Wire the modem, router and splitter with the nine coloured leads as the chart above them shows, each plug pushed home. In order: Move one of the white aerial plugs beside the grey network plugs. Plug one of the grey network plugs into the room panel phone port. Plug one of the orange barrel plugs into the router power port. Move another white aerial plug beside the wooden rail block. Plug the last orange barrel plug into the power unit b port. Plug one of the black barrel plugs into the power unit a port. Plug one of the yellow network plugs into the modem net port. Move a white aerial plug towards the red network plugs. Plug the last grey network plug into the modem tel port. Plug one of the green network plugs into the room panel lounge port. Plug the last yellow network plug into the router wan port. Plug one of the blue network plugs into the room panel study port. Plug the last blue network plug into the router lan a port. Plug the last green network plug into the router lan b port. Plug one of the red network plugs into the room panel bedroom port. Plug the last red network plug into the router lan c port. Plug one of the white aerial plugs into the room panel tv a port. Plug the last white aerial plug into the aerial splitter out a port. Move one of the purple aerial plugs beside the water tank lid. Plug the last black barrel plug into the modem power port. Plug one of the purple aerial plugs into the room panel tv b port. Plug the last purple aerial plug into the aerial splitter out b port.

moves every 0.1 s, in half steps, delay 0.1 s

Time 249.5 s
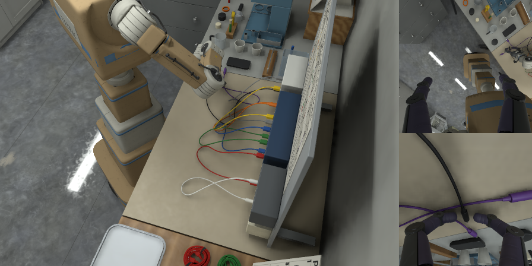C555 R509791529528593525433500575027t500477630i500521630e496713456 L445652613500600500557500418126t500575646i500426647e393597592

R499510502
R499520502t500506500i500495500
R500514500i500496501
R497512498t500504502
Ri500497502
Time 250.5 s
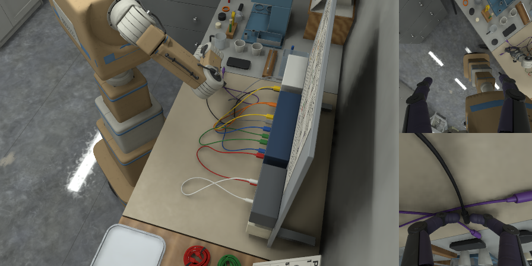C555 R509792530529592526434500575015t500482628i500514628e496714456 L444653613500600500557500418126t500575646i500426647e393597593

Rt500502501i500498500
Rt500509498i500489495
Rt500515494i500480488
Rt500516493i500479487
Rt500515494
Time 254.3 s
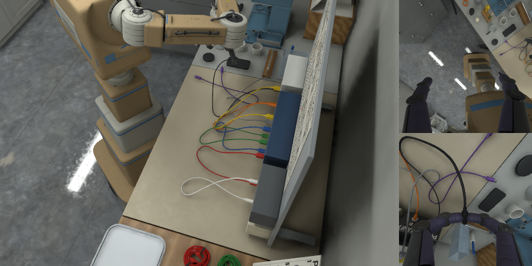C555 R528754528528596504486500599005t500488629i500509630e516675475 L445652613500600500557500418126t500575646i500426647e393597592

R581436479497550489500i500476481e496424526
R588452463497542489500t500512492i500480486e497432510
R593478447499528490500t500508495i500485490e498452492
R592508434500514493500e503488476
R586530435499508495500t500511493i500482488
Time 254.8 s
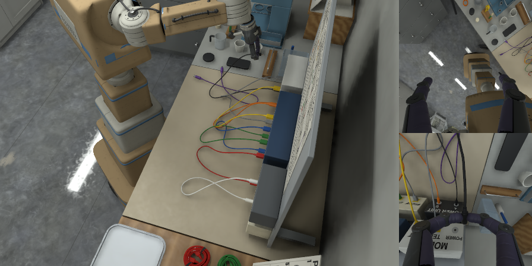C555 R552743518535593491523500597005t500488629i500509630e516656478 L445653613500600500557500418126t500575646i500426647e392597592

R576538448499510497500t500512492i500480486
R556532469499510497500t500514490i500478483
R530518485499506497500t500516489i500475481
R509508496
Rt500514491i500478483
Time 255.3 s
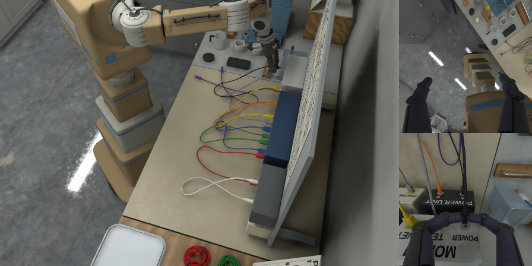C555 R568751508535593488530501595005t500488629i500510630e517661476 L445652613500600500557500418126t500575646i500426647e392597592

Rt500510494i500482488
Rt500507496i500488492
hold
R497496501500502500500
Rt500507496
R499498502502500504500
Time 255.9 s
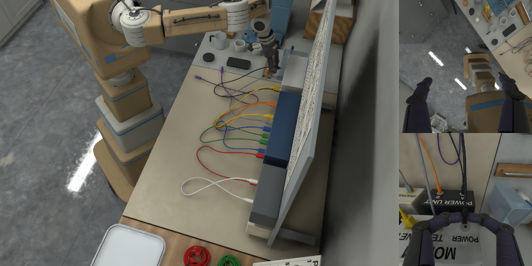C555 R568751508536593488531501595005t500487629i500510630e517662477 L445652613500600500557500418126t500575646i500426647e392597592

R503498499504500509500
R505498499504502512500
R504498500503502514500
R504498500504500509500
R505496499
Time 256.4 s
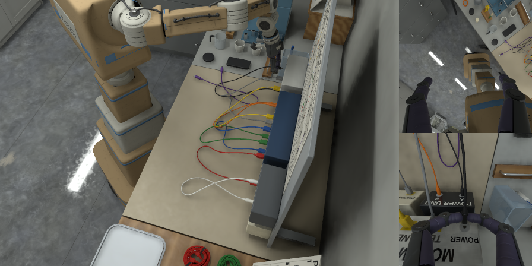C555 R570752508528596490532501595005t500487629i500509630e516663479 L445652613500600500557500418126t500575646i500426647e392597592

R506496494500500500500
R508496495
R507496497
R509494496t500508495i500486491
R508494495t500510494i500484489
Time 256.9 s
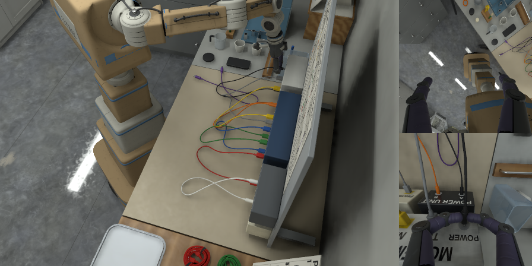C555 R572752508526596491531500595005t500487629i500509630e516664482 L445652613500600500557500418126t500575646i500426647e392597592

Rt500512492i500482487
Rt500514491i500479485
Rt500515490i500477483
R503496495t500516489i500476481
R506496494
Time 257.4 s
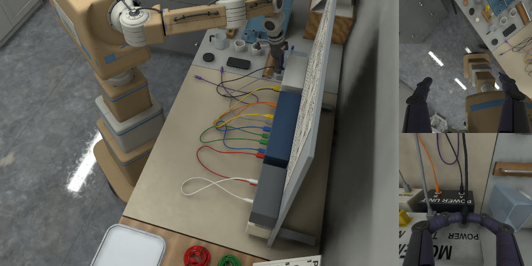C555 R573752508526596491531501595005t500487629i500509630e516664482 L445652613500600500557500418126t500575646i500426647e392597592

R509494494
R511494493
R514494492
R515494491
R512494491
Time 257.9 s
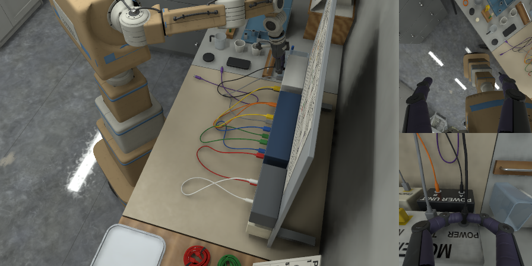C555 R574752507525596491531501595005t500487629i500509630e515665484 L444653613500600500557500418126t500575646i500426647e392597592

R514496492
hold
hold
R505496496
R500496500500502500500t500513492i500481487
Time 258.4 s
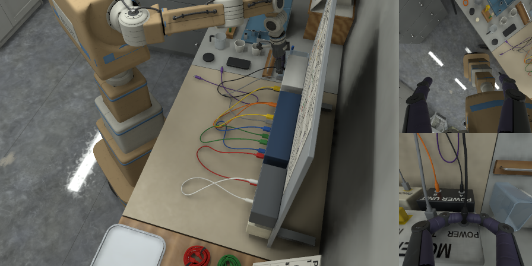C555 R574752507525596491531501595005t500487629i500509629e515666485 L444653613500600500557500418126t500575646i500426647e393597592

R498496499t500504497i500493496
Rt500499500i500501500
Rt500497500i500503500
R498498499t500495500i500505500
Rt500493501i500510500
